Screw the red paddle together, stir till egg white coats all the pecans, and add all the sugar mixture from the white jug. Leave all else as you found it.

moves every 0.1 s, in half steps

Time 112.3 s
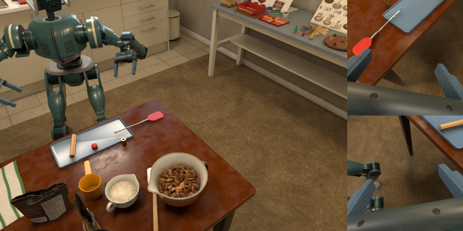C540 R311685507572567516522499402110e228686547 L428689563495563423411532532110e438704661

hold
R500494500 L500494500
R500482500e500482500 L500480500e500482500
R500464500e500464500 L500464500e498464501
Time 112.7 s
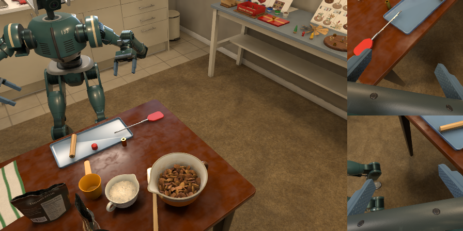C540 R311681507572567516522499402110e228684547 L428685563495563423411532532110e439702661

R500452500e500454500 L500454500e500454500
R500450500e501454497 L500452500e505452497
R500454500e501456497 L500452500e505454497
R500464500e498462501 L500462500e498462501
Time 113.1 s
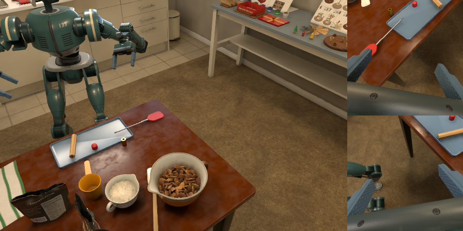C540 R311671507572567516522499402110e228674546 L428675563495563423411532532110e440692661

R500480500e497472504 L500480500e489476505
hold
hold
hold
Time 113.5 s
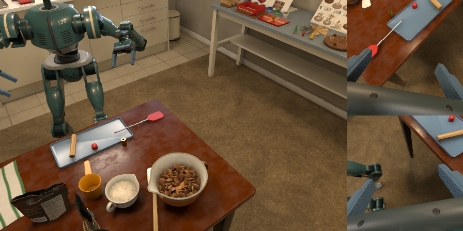C540 R311670507572567516522499403110e227671547 L428674563495563423411532532110e438689661

hold
L500498500
B501502503
B505507509
B510513519
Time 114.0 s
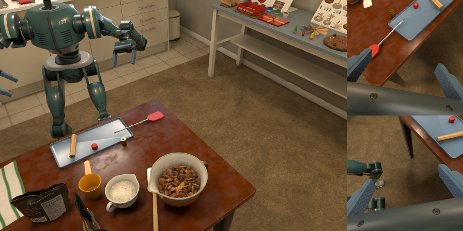C540 R314670507572567517523499403110e230671545 L430673564496563423411533531110e439689662

B515520528
B519525536
B522530542
B523533546
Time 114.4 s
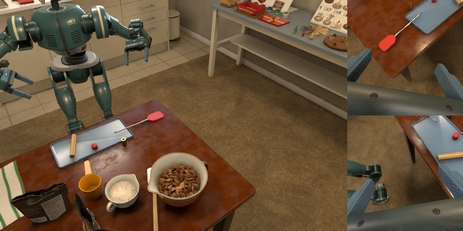C540 R339670502570567524533499406110e251671532 L448674571504563423408533522110e448689669

B525535549
B525536550
B525535549
B523533546
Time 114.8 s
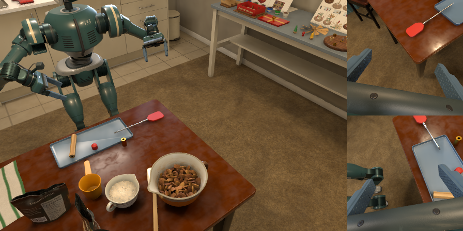C540 R376670500566567534547499412110e285671516 L474674584515563424406532508110e459689682

B521529541
B517524535
B513519527
B509513518
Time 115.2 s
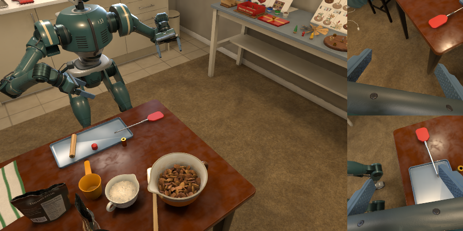C540 R403670502561567541556499417110e310671508 L491674596523563426405532498110e465689692

B505506509
hold
hold
hold
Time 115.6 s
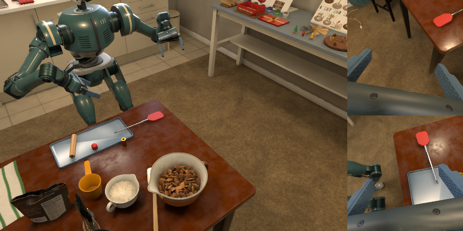C540 R406670502561567542557499418110e314671507 L493674598525563427405532496110e466689693

hold
R528510507496500506460 L495506480497504517460
R556522515492500511460 L488510457493508537460
R581530520489498514460 L486514440491512554460
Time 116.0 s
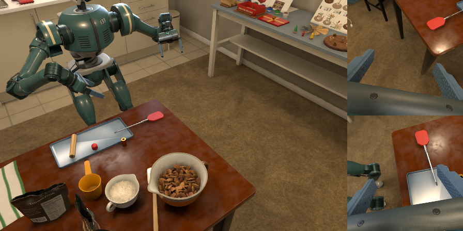C540 R412672504558571540557499418101e320671506 L492675594514564425402520499098e469687691

R591536522487498520460 L479516430488516562460
R596536524485498520460 L477514426488516566460
R597536526485500519460 L479512426488516566460
R596536524485500519500 L480510427488516566500
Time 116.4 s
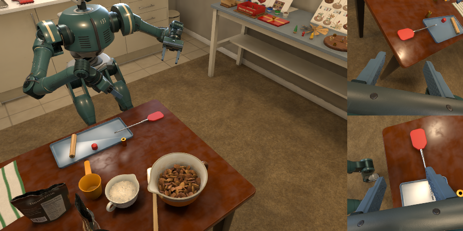C540 R433680509547582533559500419065e341668505 L488678578476555420404473510062e478685683

R596536524485500520500 L480510427488516566500e509542422
R596536524485498520500 L482508426488516566500
R596538524486498518500 L482506426486514567500
R599540525486500518500 L484506430488514566500
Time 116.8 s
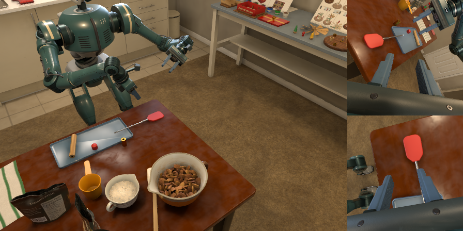C540 R454688515533591525560500420043e365663510 L484680563445527421431432525040e479695665

R594542523486500518500 L486506431488516566500
R563538516490500512500 L488504430488516566500
R528530507495500504500 L489504432489514563500
R506518499 L490504443492512553500
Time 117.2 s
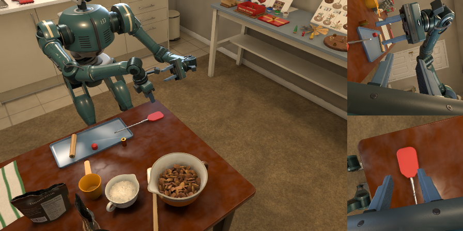C540 R468695519524595518560500420043e381658520 L482681548432489428475411538040e474702645

L495504458494508538500
R500500500 L498502479496504520500
L499500494499500507500
hold
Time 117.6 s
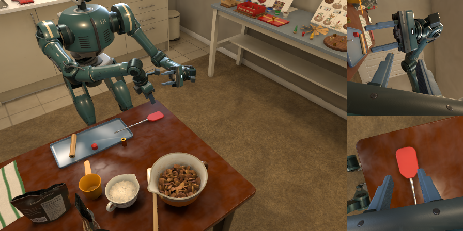C540 R468696519524595518560500420043e381658520 L481681542432474431493409541040e471704637

hold
R489522492500500500486
R479544484
R471564476500502500500
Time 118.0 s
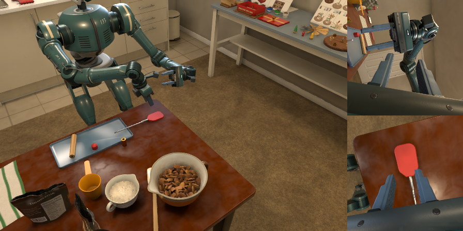C540 R466701517524595518560500420029e379661518 L481681542432474431493409541040e471704637

R465572475
R465576475502502499500
R468572476502504499500
R480564485
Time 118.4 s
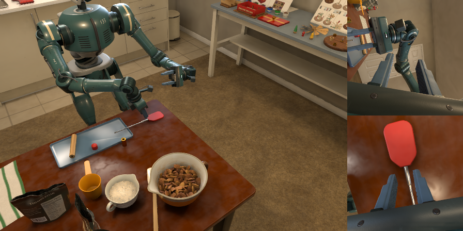C540 R459717511525595518558500419029e371670516 L481681542432474431493409541040e471704637

R494552496
R503538501
R504524505500500500471
R504512503
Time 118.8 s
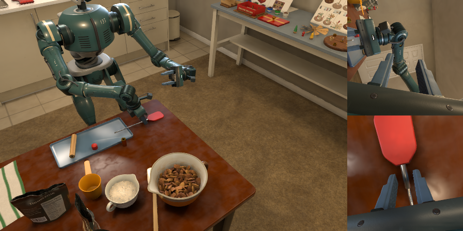C540 R458725511525595518558501418024e371673518 L481681542432474431493409541040e471704637

hold
hold
hold
hold
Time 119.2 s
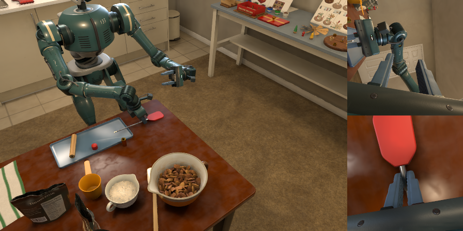C540 R458726511525595518558500418009e371673518 L481681542432474431493409541040e471704637

R500494500
R500470500e501494497
R502438499e500482491
R502412499497500499500
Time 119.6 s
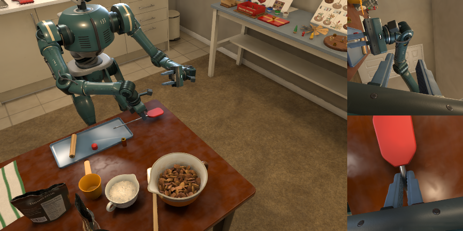C540 R459717511525595518558500418009e371672517 L481681542432474431493409541040e471704637

R501400502496498500500
R501394506490494498500
R501394511483488497500
R502396517471484496500
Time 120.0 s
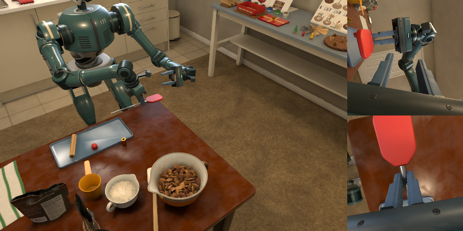C540 R458694513526596509563491423009e371662513 L481681542432474431493409541040e471704637

R504396522464480495500
R507400528460476495500
R508410530462478496500e518452505
R513446527477486498500
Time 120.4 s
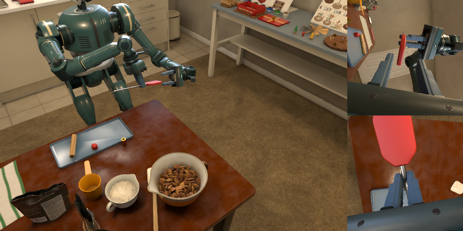C540 R460674519530595486573469439009e374650512 L481681542432474431493409541040e471704637

R517482521490494498500
R512502512
hold
hold
hold
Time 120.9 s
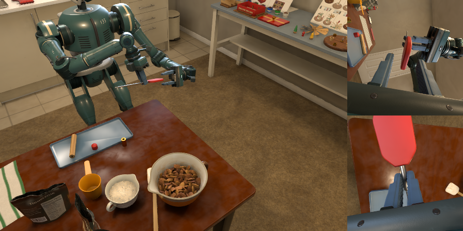C540 R462674521530594485573467441009e376648514 L481681542432474431493409541040e471704637

L483492484498500501500
L466484467496502502500
L455480458496502502500
L452480457496500502500
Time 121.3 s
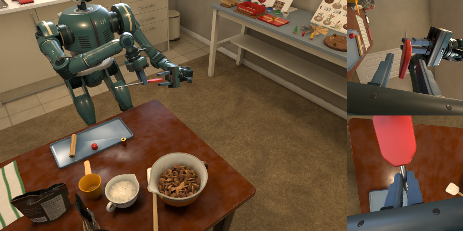C540 R462674521530594485573467441009e376648514 L475678536432472432494410543040e469705633

L463484465e481506474
L476490478500500500460
L488494490
hold
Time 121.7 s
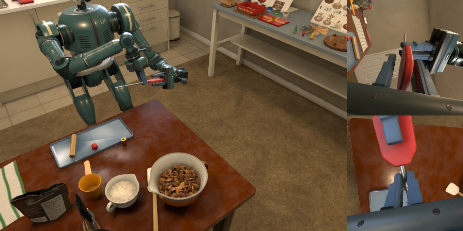C540 R462674521530594485573467441009e376648514 L469676531432471432494410543028e466706630

L500500500
hold
hold
R499500498500500500523
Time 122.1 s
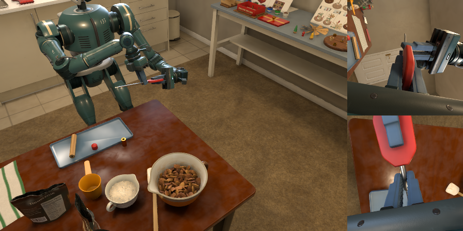C540 R462674521530594485573467441009e376648514 L469676531432472432494410543010e466706630

hold
hold
hold
hold
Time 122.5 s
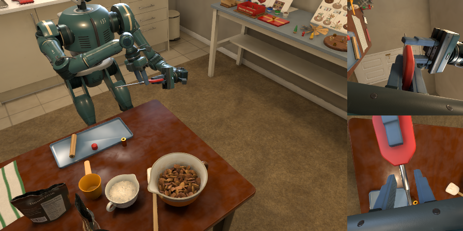C540 R462674521530594485573467441032e376648514 L469676531432472432494410543010e466706630

hold
R499496503
R487476511500502500500
R469456518503506496500
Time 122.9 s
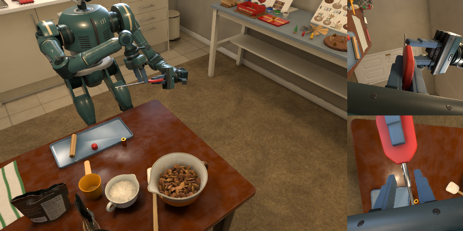C540 R460670523530594485573467440032e376647514 L470676531432472432494410543010e466706630

R440464514511518486500
R420486501520532472500
R421514480524540468500
R436532464526542467500
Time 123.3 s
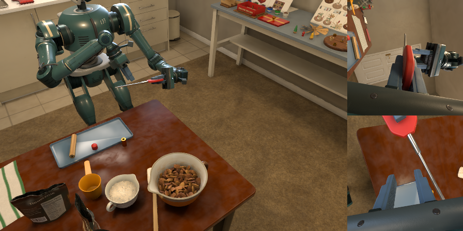C540 R444669521546588489549465420032e359654506 L469676531432472432494410543010e466706630

R454552438526542467500
R466566416525542465500
R477572407524542466500
R482570404523540469500
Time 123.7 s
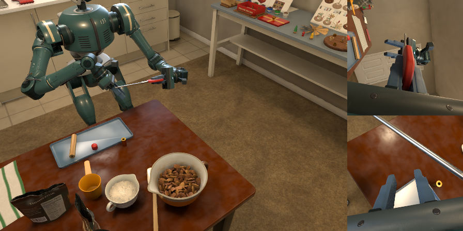C540 R438683503563576488513474404032e336670505 L469676531432472432494410543010e466706630

R485568405523536469500
R485570405521536470500
R484572403521538470500
R484572408519536471500
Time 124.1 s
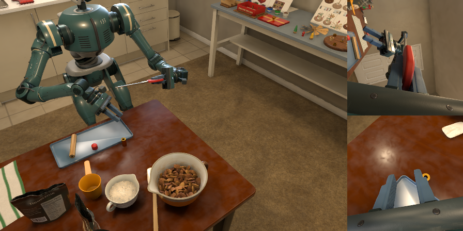C540 R435698482575563480482491402032e323680510 L469676531432472432494410543010e466706630

R487574428515528477500
R492574453511518486500
R498564479505510493500
R499550494
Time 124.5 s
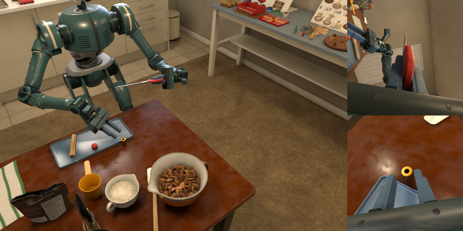C540 R433713473578557476470501405032e321687515 L469676531432472432494410543010e466706630

R500528500
R501508502
hold
hold
